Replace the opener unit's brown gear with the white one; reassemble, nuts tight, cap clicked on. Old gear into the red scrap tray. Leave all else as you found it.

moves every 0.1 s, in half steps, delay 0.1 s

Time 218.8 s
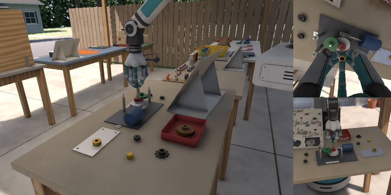C522 R481578475500600500412500453015t500484646i515495646m509513646r491512647l485495646e553454435

R503542501
R503540501
R503538501
R503536501
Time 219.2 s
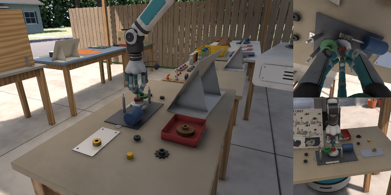C522 R481587475500600500412500453015t500484646i515495646m509513646r491512647l485495646e550459437

R503528501
R504516499
R502504499
Ri482502490r512486489
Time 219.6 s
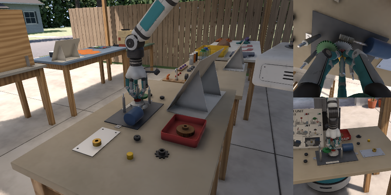C522 R481591475500600500412500453015t500485646i515495646m509513646r491512646l485495646e549462438

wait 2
Rt500507496i491501495m494494496r506492495l509503495
Rt500501500i500501500m499500500r500499500l501500500
Rt500499500i501500500m500501500r500501500l499500500
Rr500501500
Rt500499499i500499499m500500499r500501499l499500499
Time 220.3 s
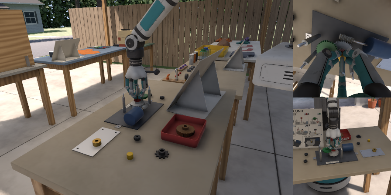C522 R481591475500600500412500453018t500483647i517495647m510514647r490514647l483494647e549462438

Ri501499499m501501499r499501499
Rt500495500i505498500m503504500r497504500l495499500
Rt500494500i505498500m504505500r497504500l494498500
Rt500496500m502503500l496499500
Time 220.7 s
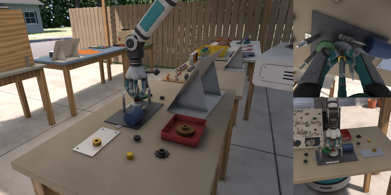C522 R481592475500600500412500453024t500480647i519494646m512516646r489516646l481494646e549462438

Rm501501500l499500500
R503490501t500498500i503499500m501502500r498503500l498499500
R503478501t500494500i506498500m503505500r496505500l495498500
R503458501t500494500m504506500r496505500l494498500
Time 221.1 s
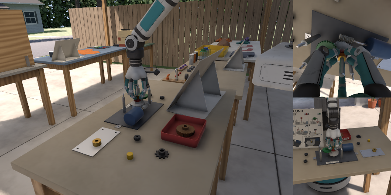C522 R481591475500600500412500453031t500476646i523492646m514519646r486519646l477492646e549461437

R503436501r497504500
R504426499
R504426499
R498442489
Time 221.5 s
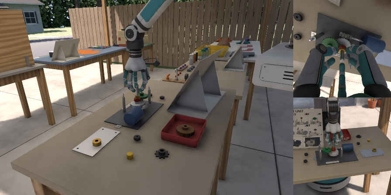C522 R481578475500600500412500453043t500471646i527491646m517524646r483524646l472491646e553452435

R489466474
R481492450
R470512431
R465526417
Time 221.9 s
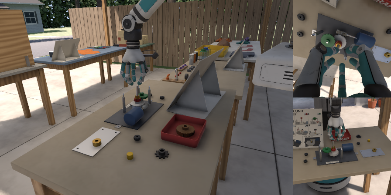C522 R477572468500600500412500453043t500471646i528491646m517524646r483524646l472491646e552451430

R462532412
R462534412
R462536412
R462538412
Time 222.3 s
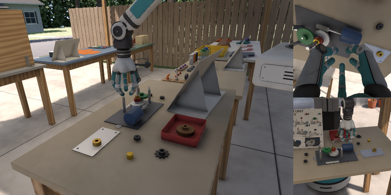C522 R468580449500600500412500453043t500471646i528491646m518524646r483524646l472491646e545456422

R462538412
R462536412
R461536411
R461536411
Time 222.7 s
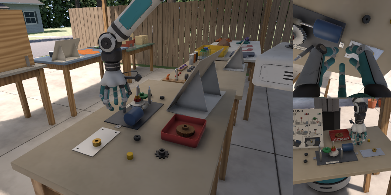C522 R459588430500600500412500453043t500471646i528491646m518524646r483524646l472491646e539465413

R462536412
R464534416
R469532422
R473526436
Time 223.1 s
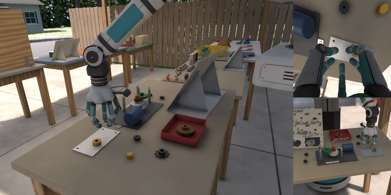C522 R451596412500600500412501453043t500471646i528491646m518524646r483524646l472491646e534476404

R481518455498498501500
R491508472
R498502489
R502498499
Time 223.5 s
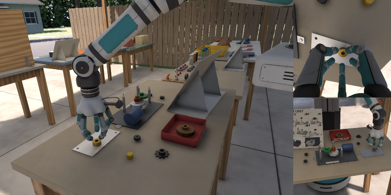C522 R447600403500600500412500452043t500471646i528491646m518524646r483524646l472491646e532481401

hold
hold
R504506502
R504518502
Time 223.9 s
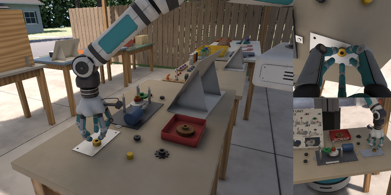C522 R447601403500600500412500452043t500471646i528491646m518524646r483524646l472491646e532481401

R504526502
R503526501t500501500i499500500r501499500l501500500
R503522501t500505500i496501500m498497500r503496500l504501500
R504516499
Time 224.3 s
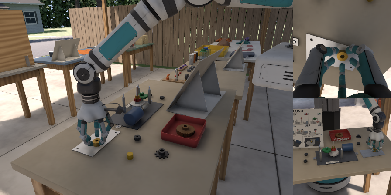C522 R447607404500600500412500453041t500472646i527491646m517524646r484523646l473491646e531486401

Rt500505500i496502500r503496500l504502500
Rt500505500i496502500m498497500r503496500l504502500
Rt500505500i496502500m498497500r503496500l504502500
Rt500505500i495501500m498497500r503496500l504501500
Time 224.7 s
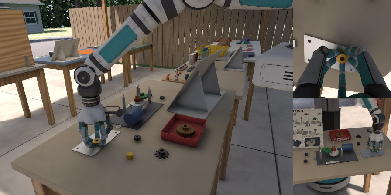C522 R447608403500600500412500452030t500478647i522493647m515520646r487518647l478493646e531486401

Rt500499500i495501500m498497500r500499500l504501500
Ri499500500m498497500r500500499l504501500
Rt500505498i495502497m497497498r504494497l504501498
Rt500512495i487504493m493490494r509487493l512504493
Rt500514494i483505491m491487492r511484491l516505491
Ri484505491m491487492
Ri484505491
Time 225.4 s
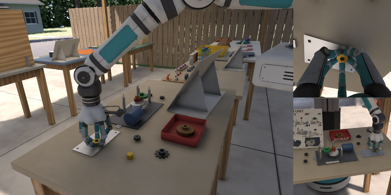C522 R447608403500600500412500452026t500480647i519494646m513518646r488517647l481493646e531486401

Rt500512494r511485490
Rl514505492
R503496501
R503484501
R503468501
R505444507t500513493i483505490m490487491r511484489l515506491
R509424513t500515492i481506489m488485490r513482488l517507490
R516414530t500516491i479506487m487484488r514480486l519508488
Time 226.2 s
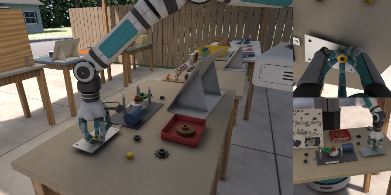C522 R447600404500600500412500452026t500480647i519494646m513518646r488517647l481493646e533478402

R524414546t500517491
R531426563
R538440576
R543454584
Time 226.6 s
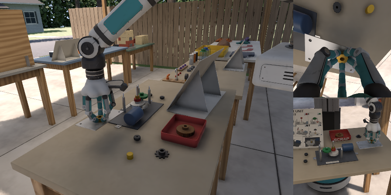C522 R452584415500600500412499452025t500481646i519495646m513518645r488517647l481493646e539463408

R544462589
R545466590
R545468590
R544468589
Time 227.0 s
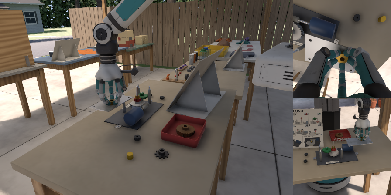C522 R461577434500600499412499452025t500481646i519495646m512518645r488517647l481493646e545455417

R544468589
R545468590
R545470590
R545472590i480505488m488484489r515480485l519509488
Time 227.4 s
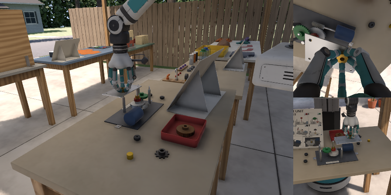C522 R470571453500600499412499452025t500481646i519495646m512518645r488517647l481493646e551450425

R544476589502502499500
R541488581
R535502568
R523516545
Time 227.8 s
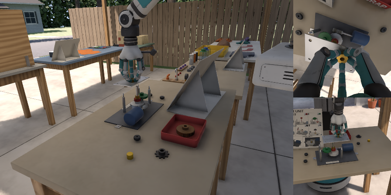C522 R479568471500600500412500453025t500481646i519494646m513518645r488517647l481494646e555449433

R513522523
R507514507
R503502501
hold
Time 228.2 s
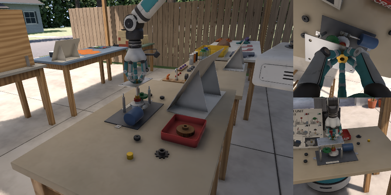C522 R481572476500600500412500453025t500481646i519494646m513518645r488517647l481494646e555451435

hold
R504498499
R504502499501498502500
R504506499
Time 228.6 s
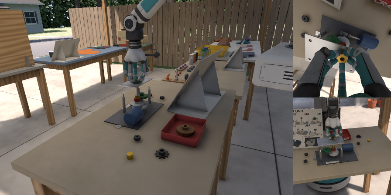C522 R481572475500600500412500453025t500481646i519494646m513518645r488517647l481494646e555451435

R504508499500498500500
R503508501t500517490r516480484l518509488
R503508501
R503506501
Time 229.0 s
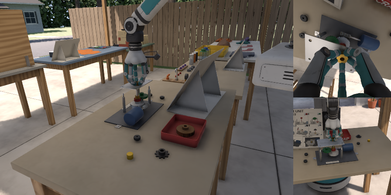C522 R481575475500600500412500452025t500481646i519494646m513518645r488517646l481494646e554452435

R503508501
R503508501
R503508501
R503508501
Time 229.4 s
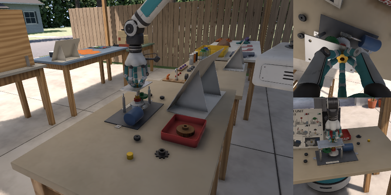C522 R481577475500600500412500452025t500481646i519494646m513518645r488517646l481494646e553453435

R504508499
R503508501
R503508501
R503508501
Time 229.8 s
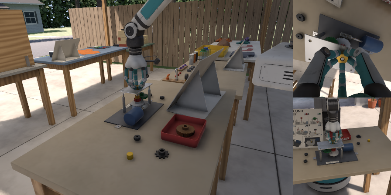C522 R481580475500600500412500452025t500481646i519494646m513518645r488517646l481494646e552455436

R503508501
R504508499
R504508499
R503508501
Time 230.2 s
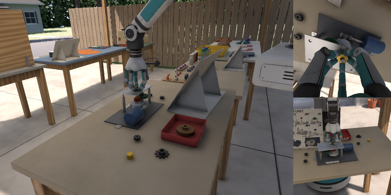C522 R481582475500600500412500452025t500481646i519494646m513518645r488517646l481494646e552456436

R503508501i480505489m488485490r516479484l518509489
R503508501
R504508499
R504508499
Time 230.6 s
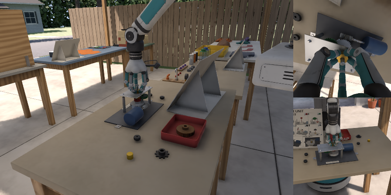C522 R481585475500600500412500452025t500481646i519494646m513518646r488517646l481494646e551458437

R503508501
R503508501
R503504501
hold
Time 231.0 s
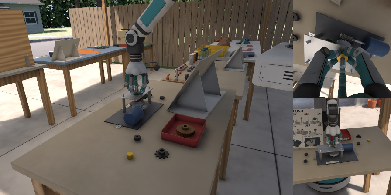C522 R481586476500600500412500452025t500481646i519494646m513518646r489517646l481494646e550459437

R502502499
hold
R503496501t500517490l516509490
hold
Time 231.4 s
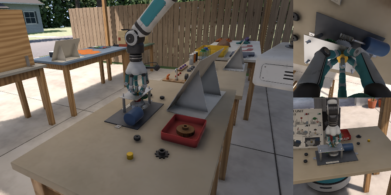C522 R481586476500600500412500452025t500481646i519494646m513518646r489517646l481494646e550459437

R503498501
hold
hold
R503496501
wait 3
R503498501t500512494i487504493m491490494r510485490l511506494
Rt500503499i497501499m498497499r503496498l503501499
Rt500499500i501500500m500501500r500501500l499500500
hold
Rt500499499m500500499r500500499l499500499
Ri500500499m500500499r500500499
Rt500497500i503499500m502503500r498502500l497499500
Rt500493500i506497500m503505500r496504500l494498500
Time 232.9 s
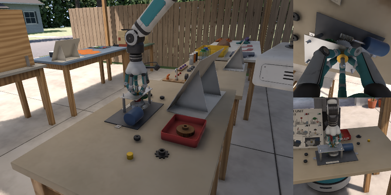C522 R481586476500600500412500452030t500478646i521494646m515520646r487519646l479493646e550459437

Rt500494500m503505500
Rt500497500i503498500m502502500r498502500l497499500
R504494499m500500501l499500501
R503484498m499498501l500500501
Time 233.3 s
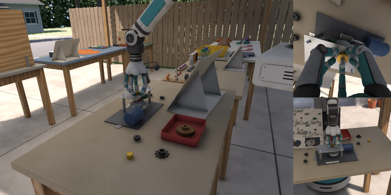C522 R481586476500600500412500452041t500473646i526491646m518524646r484523646l474492646e551459437

R502468499t500501500i498501500m499499500r501499500
R503446501t500499500i500501500r500499500
R505434504t500504498i494502497m496494497r504494497l507502497
R511440509500504500500t500501500i499500500m499498500r500499500l501500500
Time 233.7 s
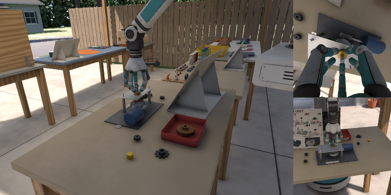C522 R481578476500600500412500452039t500473646i526492646m516523646r484522646l474492647e553453435

R521460520500510500500t500503499i495501498m497496498r503496498l506502498
R537484540500514500500t500508497i489504495m493491495r507491495l511504495
R553506560500518500500t500498501i502499501m501502501r499502501l498499501
R564518575500522500500t500497502m502503503
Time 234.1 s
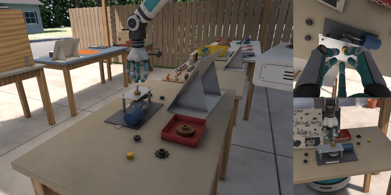C522 R487572482500600500409500459023t500479644i518494643m511516643r489515643l483495643e558450438

R570528581500524500500
R571532580500526500500
R569538576500528500500m501501500
R564546572500528500500
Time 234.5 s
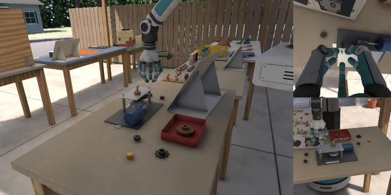C522 R501578498500600500403500476035t500474647i525492646m515521647r485521646l476492646e563452448

R557556565500526500500
R547564550500526500500
R531564535503524501500
R518558519503524501500
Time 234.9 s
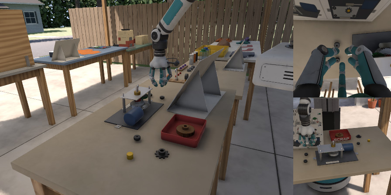C522 R512591511500600499400500496036t500474647i525492646m515521646r485521646l475492647e564461457

R511548509500522500500
R507534503500518500500
R503520501500514500500
R502508499
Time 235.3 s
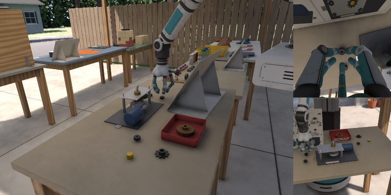C522 R514601513500600499401500511036t500474647i525492646m515521646r485521646l475492647e563467459

hold
hold
hold
R503508501
R503518501
